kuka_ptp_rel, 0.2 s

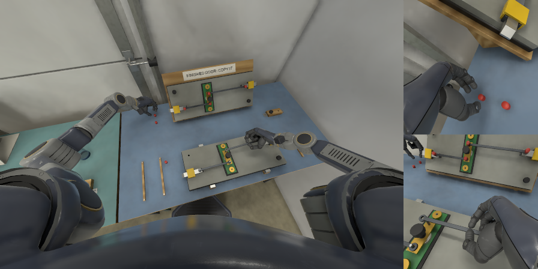R joints 86 75 -126 100 121 -23 -22, 392 -218 93, -14 54 -83, 97 26 0, 0, tips 18 36 107, 19 54 108, 6 45 65, -10 42 58, -22 41 52. L joints 50 60 -88 53 92 -38 -41, 626 297 47, 7 -5 -100, -86 50 -8, 24, tips 15 -27 125, 24 -66 125, 6 -66 125, -10 -40 66, -21 -39 60. Torso joints 698. Base. Head 0 60. Camera 100 0 692, 50 0 -87, 0 -100 0

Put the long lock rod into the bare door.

R: PTP_REL {A1 0.91, A2 -2.63, A3 -0.92, A4 -2.07, A5 2.06, A6 0.34, A7 -3.25}
R: GRIP(0.6)
L: PTP_REL {A1 0.08, A2 0.16, A3 -0.04, A4 0.21, A5 -0.05, A6 -0.10, A7 0.24}
L: GRIP(24.5)
SET_torso({t1 -1.6})
